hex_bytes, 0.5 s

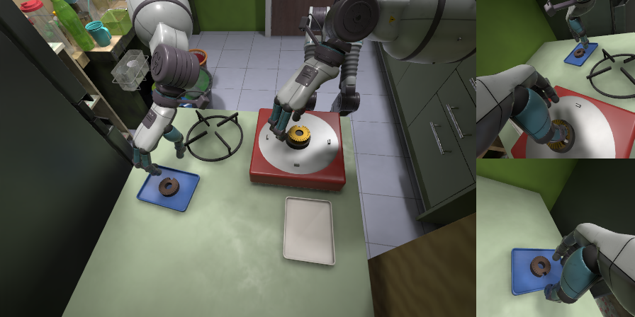R -243 513 337, -1 100 -6, -77 -4 -63, 54, tips 21 21 153, 30 96 155, 6 95 154. L 91 461 403, -5 100 0, 70 4 71, 50, tips 22 -23 153, 30 -94 155, 5 -93 155. Camera 602, -8 84 54, 100 9 0

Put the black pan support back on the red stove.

4F13987127AD8EB85ABFE8028598027FF76D802800780802B1B54E8868258D68ECBEB8077CC8027FF86380180185C801
